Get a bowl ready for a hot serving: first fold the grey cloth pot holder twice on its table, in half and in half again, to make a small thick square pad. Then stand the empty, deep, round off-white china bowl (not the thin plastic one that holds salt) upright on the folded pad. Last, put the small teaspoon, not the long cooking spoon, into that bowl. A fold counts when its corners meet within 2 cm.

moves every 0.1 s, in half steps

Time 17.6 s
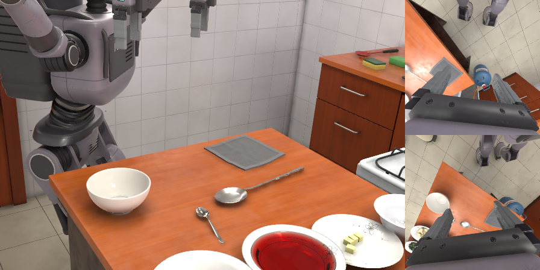C524 R454579567500600500522500597094e385543549 L499587638500600500522500598094e478545706

R500500500500500500460
R498510488502504498460
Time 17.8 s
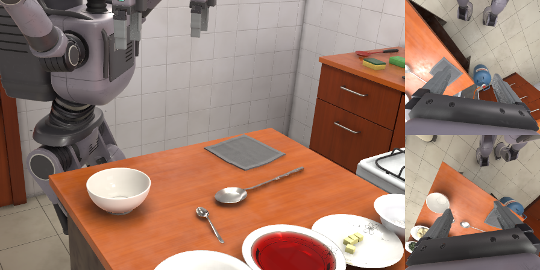C524 R454579567500600500522500597094e385543549 L499587638500600500522500598094e478545706

R494526470504510494460
R489548446510518490500
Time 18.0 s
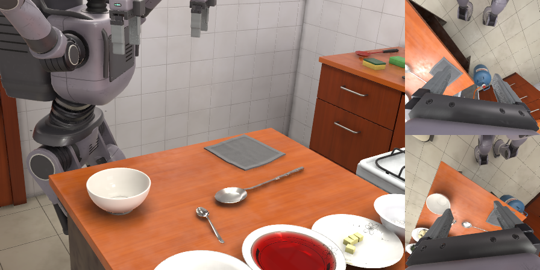C524 R453582563503600502527497596092e384545547 L499587638500600500522500598094e478545706

R485566424514524488500
R487574418516528488467e457596443
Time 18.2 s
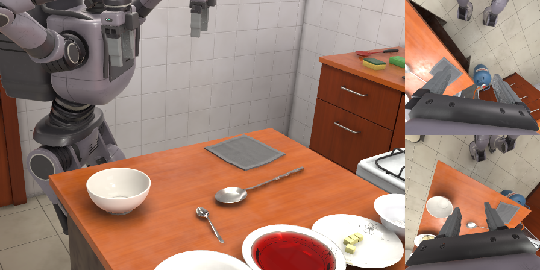C524 R451589554508599508536490593044e379554540 L499587638500600500522500598094e478545706

R491572422516528488500
R497566434516528490500
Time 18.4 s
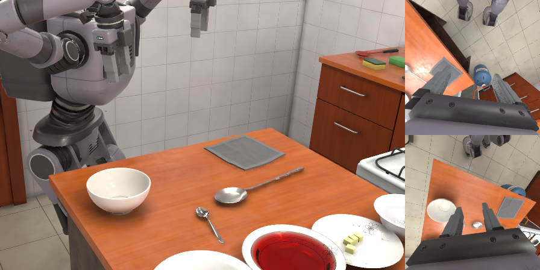C524 R450597546514598513545482588044e375565535 L499587638500600500522500598094e478545706

R503560444516526492500
R509556450516524494500
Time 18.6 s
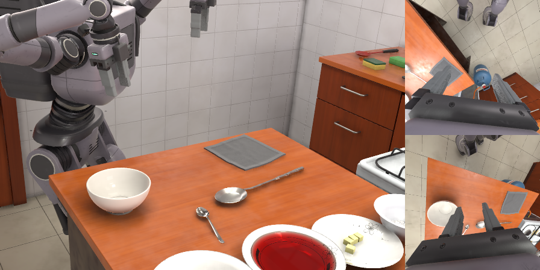C524 R450603540518597518552475582044e373574532 L499587638500600500522500598094e478545706

R513554456518524496500
R523562456524528496500
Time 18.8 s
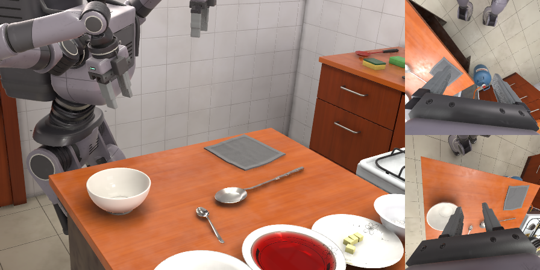C524 R452609536522595523559468574044e372578531 L499587638500600500522500598094e478545706

R537572455532536496500
R562580465538542499500
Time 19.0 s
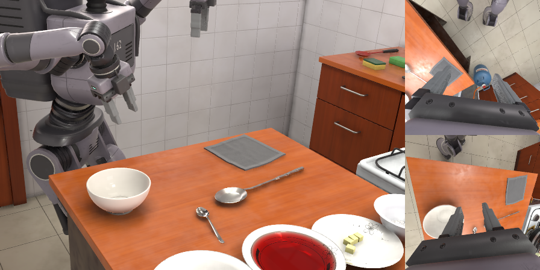C524 R457617531527591531568459561044e372580530 L499587638500600500522500598094e478545706

R586580481542546503500
R604572503540546507500
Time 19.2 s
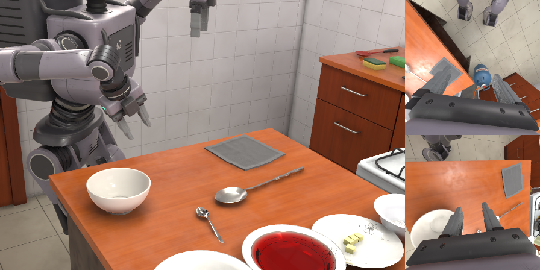C524 R466625529532586540577452542044e379587527 L499587638500600500522500598094e478545706

R610558522536544511500
R613544538530540514500
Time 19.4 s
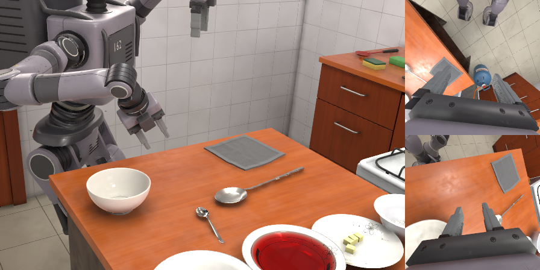C524 R478631532534582546584452523044e388599524 L499587638500600500522500598094e478545706

R615534548526536516500
R617528556522536518500
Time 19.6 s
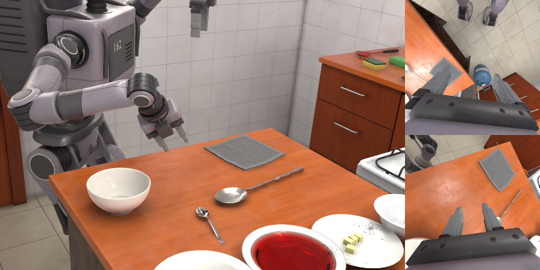C524 R490635537535579550589455508044e401611524 L499587638500600500522500598094e478545706

R615524560518536520500
R613522564514536522500
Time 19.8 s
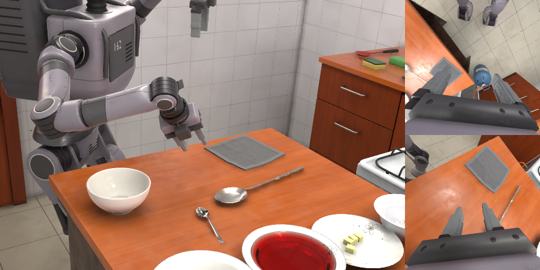C524 R501638543535579551593463493044e413617527 L499587638500600500522500598094e478545706

R613520568512538524500
R613518570508540526500
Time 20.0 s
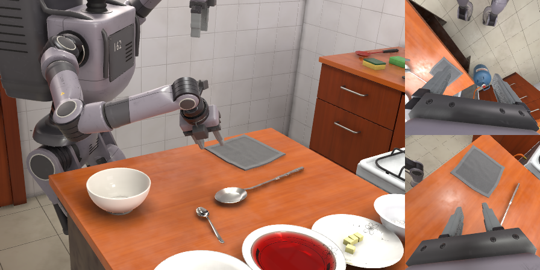C524 R513640550535580550594472479044e425620531 L499587638500600500522500598094e478545706

R611518570504542526500
R609518570500546528500
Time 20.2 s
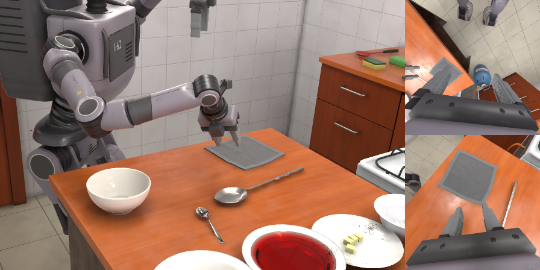C524 R525642557533582546592483465044e436619537 L499587638500600500522500598094e478545706

R607518571498548528500
R601518567494550526500
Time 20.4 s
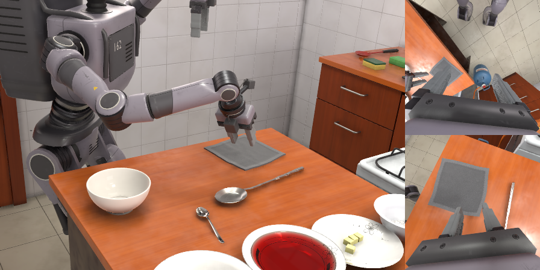C524 R536645565531586540586492449044e447617544 L499587638500600500522500598094e478545706

R593518561492550524500
R577516549490546520500
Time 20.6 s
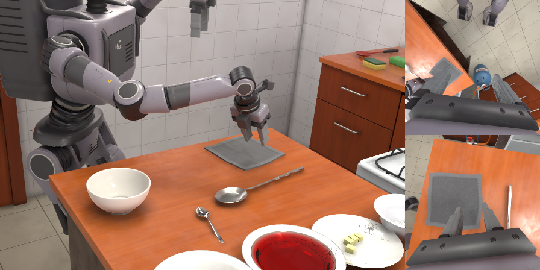C524 R545647571529590532576498435044e457613554 L499587638500600500522500598094e478545706

R559512537492536516500
R534508522494524508500
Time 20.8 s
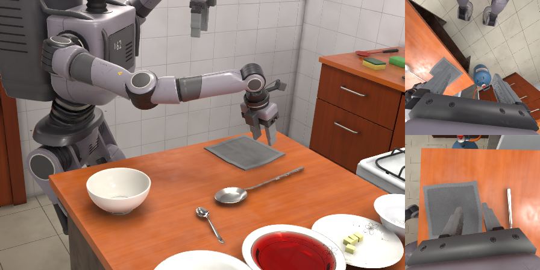C524 R551648574528592527568501427044e464609563 L499587638500600500522500598094e478545706

R514504508
hold
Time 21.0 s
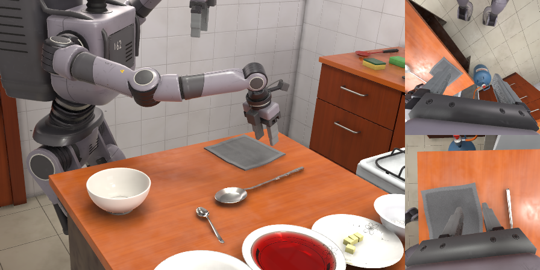C524 R552648575528593525566500425044e465608565 L499587638500600500522500598094e478545706

R500500498500500500500
hold
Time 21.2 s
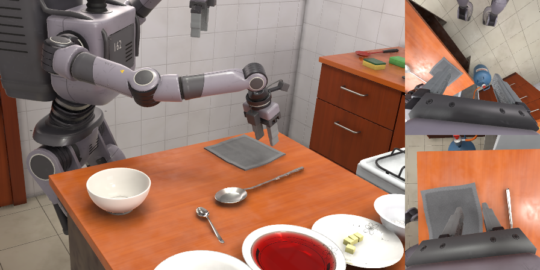C524 R552648574528593525566500425044e465608565 L499587638500600500522500598094e478545706

hold
R500504500
R498520496500504500500
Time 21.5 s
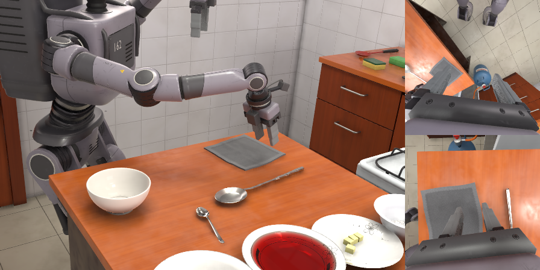C524 R552648574528593525567500425044e465608566 L499587638500600500522500598094e478545706

R494538494500506500500
R494548494
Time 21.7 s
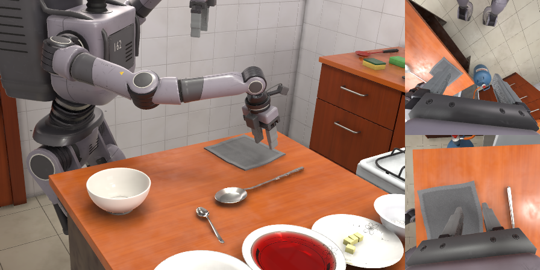C524 R551652574529593524565500424044e464610564 L499587638500600500522500598094e478545706

R498548496502502500500
R500542498
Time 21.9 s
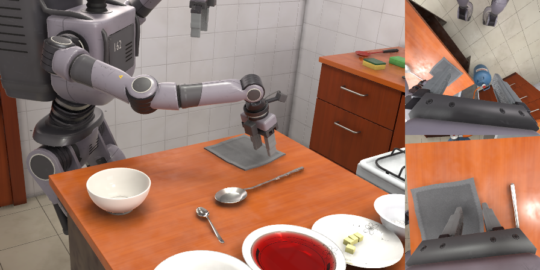C524 R551657573529593524564500423044e464613564 L499587638500600500522500598094e478545706

R500534500
R500520500
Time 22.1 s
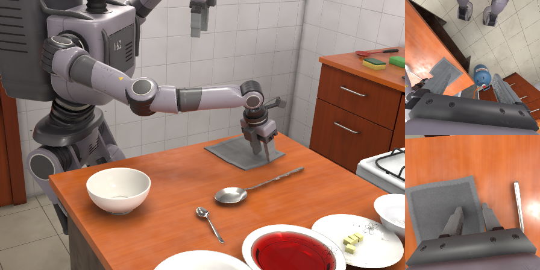C524 R551661573529593524564500423044e464614564 L499587638500600500522500598094e478545706

hold
hold
hold
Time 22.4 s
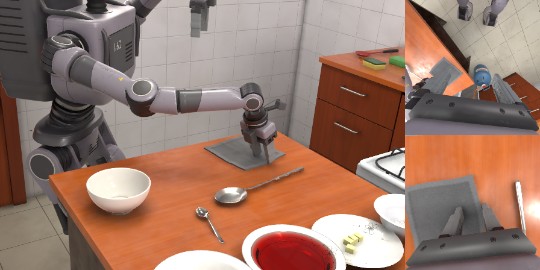C524 R551662573529593524564500423044e463615564 L499587638500600500522500598094e478545706

R500504500
R500506500
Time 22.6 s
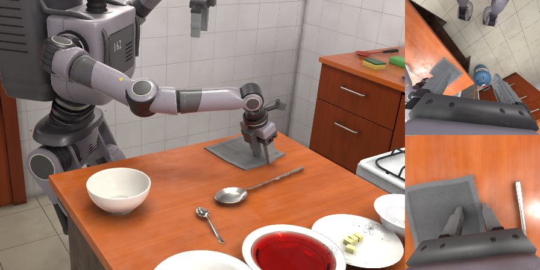C524 R551662573529593524564500423044e463615564 L499587638500600500522500598094e478545706

R500508500
R500508500
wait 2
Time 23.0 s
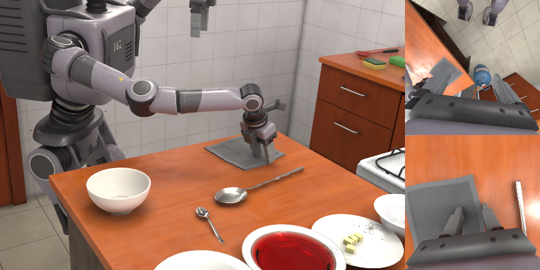C524 R551662573529592525564500423044e463615565 L499587638500600500522500598094e478545706

R498508502500500502490
R496508506500500500490
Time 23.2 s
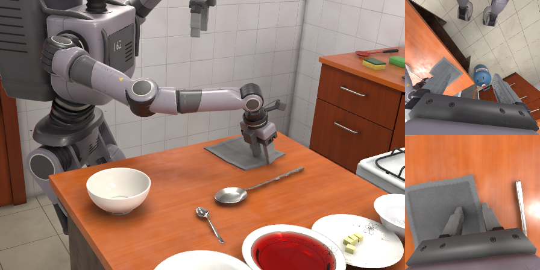C524 R551662573529593525564501423044e464615565 L499587638500600500522500598094e478545706

R492508508498500500490
R492508508
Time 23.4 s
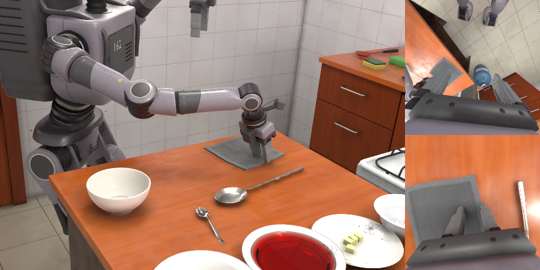C524 R550662574529593524564500423034e463616564 L499587638500600500522500598094e478545706

R492508508500500502490
R492510508500500502490
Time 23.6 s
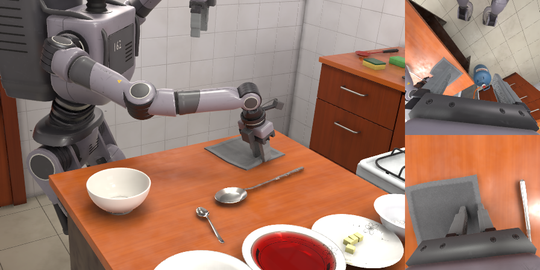C524 R549662575529593524564500423024e462616563 L499587638500600500522500598094e478545706

R492508508500500500490
R490508510500500500490
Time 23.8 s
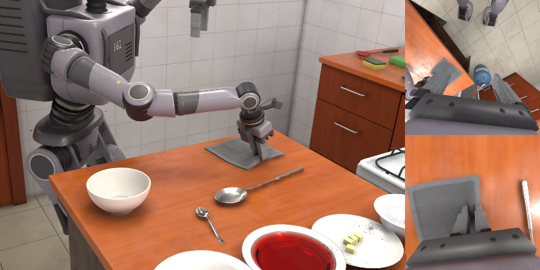C524 R548662576529592524564500423014e462617562 L499587638500600500522500598094e478545706

R492510506500500500492
R496510504500500502493
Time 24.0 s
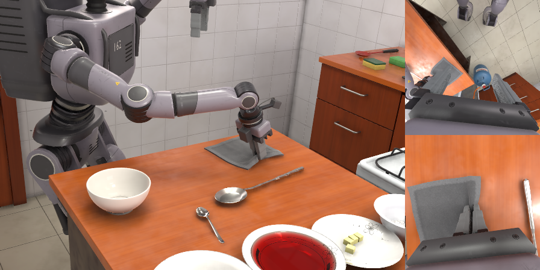C524 R548662577530592524564500423007e461618561 L499587638500600500522500598094e478545706

R498510502500500502495
hold
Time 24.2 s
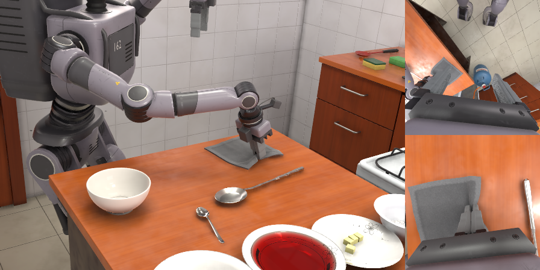C524 R548662577529592524564500423005e461618561 L499587638500600500522500598094e478545706

hold
R494488504496500500500
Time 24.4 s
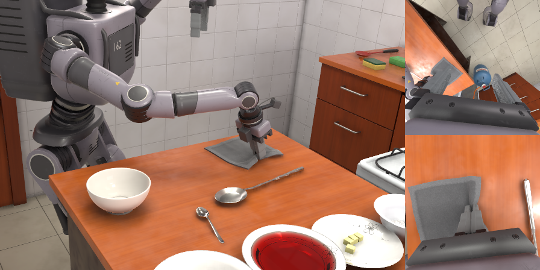C524 R548662577529593524564500423005e461618561 L499587638500600500522500598094e478545706

R488466512492500496500
R480446522488498490500
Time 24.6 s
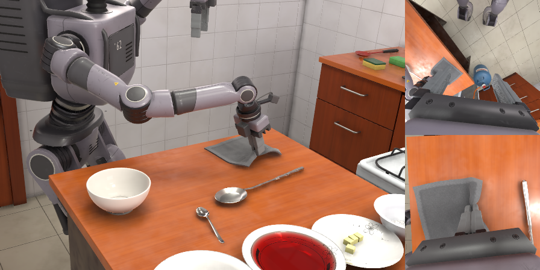C524 R546658578531593521564496423005e460618559 L499587638500600500522500598094e478545706

R470442530486498488500
R463456539484498486500
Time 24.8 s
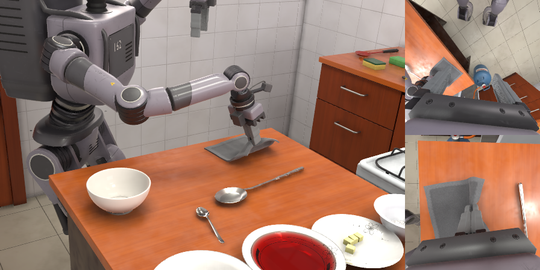C524 R543652582535592516564488424005e458617556 L499587638500600500522500598094e478545706

R457472547484498486500
R453490551482498484500
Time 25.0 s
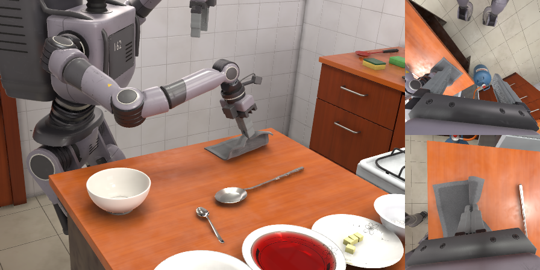C524 R538649587540591510564480426005e455618553 L499587638500600500522500598094e478545706

R455506551482496484500
R459528547482496484500
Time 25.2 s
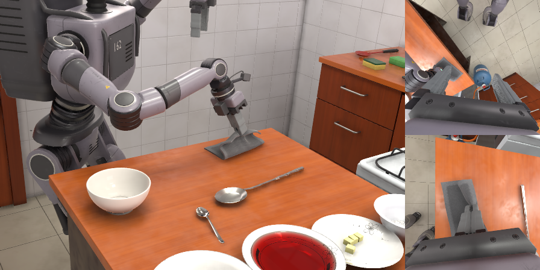C524 R534651592545589504564471429005e453620551 L499587638500600500522500598094e478545706

R465540540482498484500
R474546530484498484500
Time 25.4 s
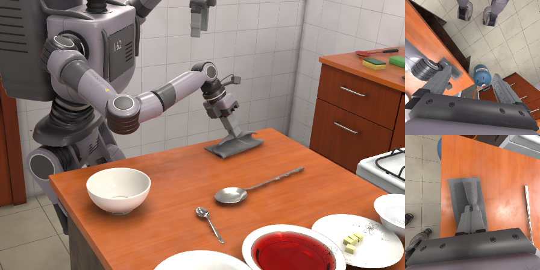C524 R530656596550587498562463431005e452622551 L499587638500600500522500598094e478545706

R484540518486498488525
R494522508492500494500
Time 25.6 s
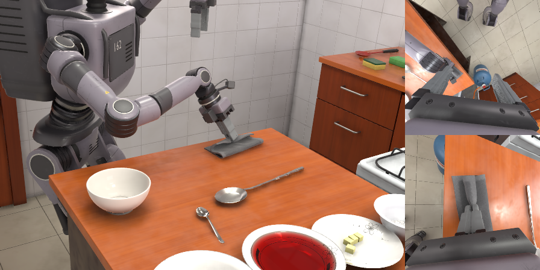C524 R529660598553585494561457434005e451625551 L499587638500600500522500598094e478545706

R498502504
R500494500
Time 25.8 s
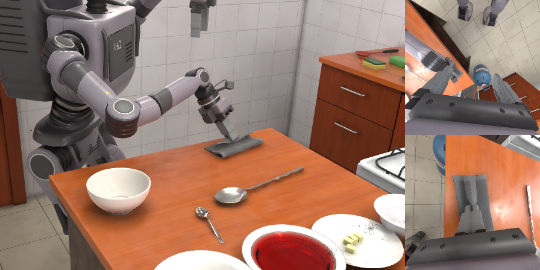C524 R529659598553585494561457433006e451625552 L499587638500600500522500598094e478545706

hold
hold
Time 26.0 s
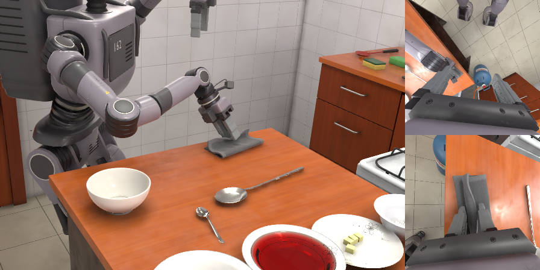C524 R529659598553585494561457433030e451625551 L499587638500600500522500598094e478545706

hold
hold
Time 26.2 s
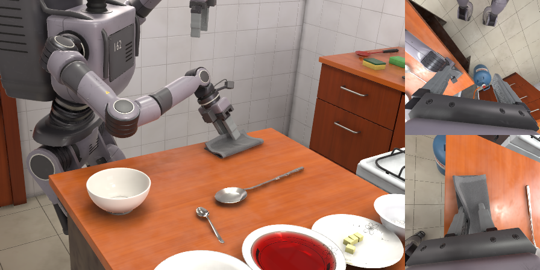C524 R529659598553585494561457433030e451625551 L499587638500600500522500598094e478545706

hold
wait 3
R488486514506498504500 L504500518
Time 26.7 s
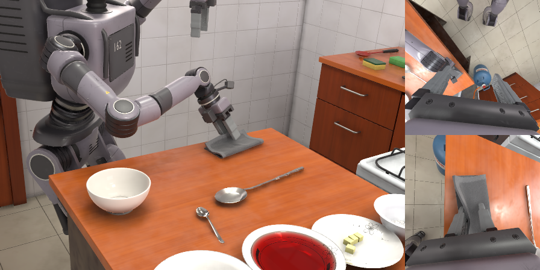C524 R529659598553585494561457433030e451625551 L499587638500600500522500598094e478545706

R476472530508496510500 L509500542
R480462532496482514500 L517500572
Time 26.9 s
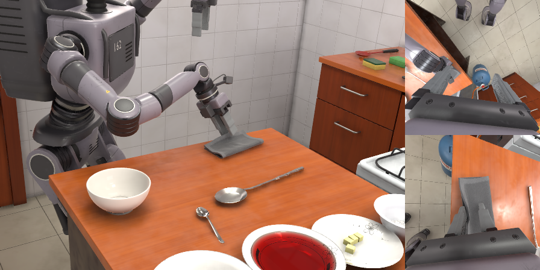C524 R526655602549587498564462434030e451624552 L501587644500600500522500598094e478544710

R494462526480466516500 L521500590
R510464514466454518500 L523500596e499500588
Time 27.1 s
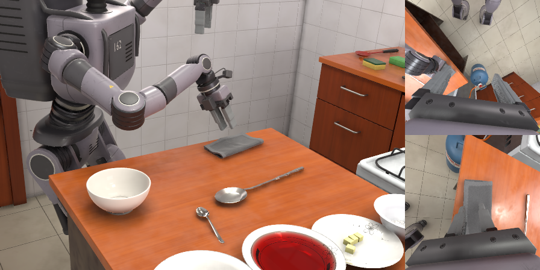C524 R526651604545589497575461447030e455620554 L503587654500600499522501597094e480545719

R520472506458448519514 L521500592e495500580
R528478502458444519500 L515500572
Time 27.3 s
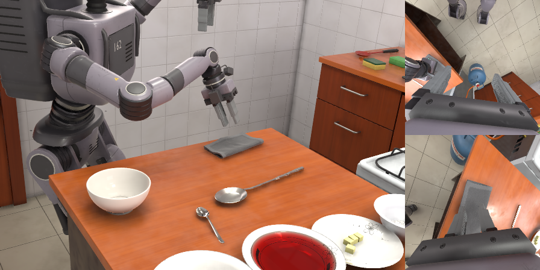C524 R528648604539592492586460469030e459615557 L505587663500600499522501598094e479545728

R534486502458442521500 L511500548
R538494503460442521500 L506500522
